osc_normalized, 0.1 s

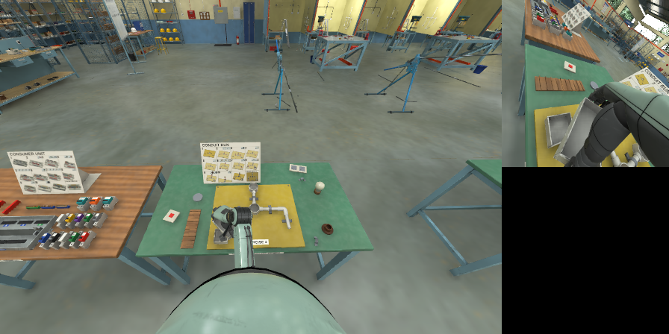R 508 140 126, 0 0 -100, 69 72 0, 115, tips 19 -19 144, 27 132 145, 5 131 147, -16 130 144. Base. Head 0 45. Camera 107 0 953, 71 0 -70, 0 -100 0

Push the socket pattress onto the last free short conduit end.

[0.000, 0.000, 0.000, 0.000, 0.000, 0.000, -1.00, 0.000, 0.000, 0.000, 0.000, 0.000, 0.000, 0.000, 0.000, 0.000, 0.000, 0.000, 0.000, 0.003, 0.000, 0.000, 0.000, 0.000]
